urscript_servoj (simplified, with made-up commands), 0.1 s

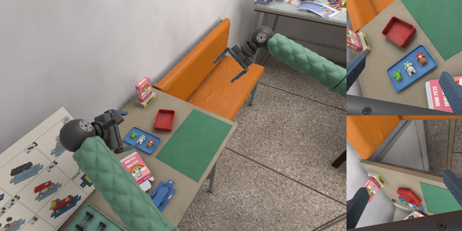R joints 16 29 -11 98 60 -73 85, 803 -285 123, 39 56 -73, -82 -14 -56, 110. L joints 21 14 3 95 59 -100 67, 795 255 174, 17 -70 -69, -76 36 -54, 110. Torso joints 824. Base. Camera 324 415 764, 52 -40 -75, -67 -74 -7
right: servoj([0.2758, 0.5053, -0.1898, 1.7046, 1.0506, -1.2762, 1.4783])
right: rq_move(0)
left: servoj([0.3585, 0.2454, 0.0562, 1.6592, 1.0368, -1.7465, 1.1770])
left: rq_move(0)
set_torso([0.824])
set_base([0.000, 0.000, 0.0000])

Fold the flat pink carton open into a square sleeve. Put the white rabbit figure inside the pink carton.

right: servoj([0.3069, 0.5024, -0.2424, 1.6914, 1.0549, -1.2760, 1.3648])
right: rq_move(16)
left: servoj([0.3690, 0.2859, 0.0176, 1.6384, 1.0945, -1.7515, 0.9504])
set_base([0.000, 0.000, 0.0001])
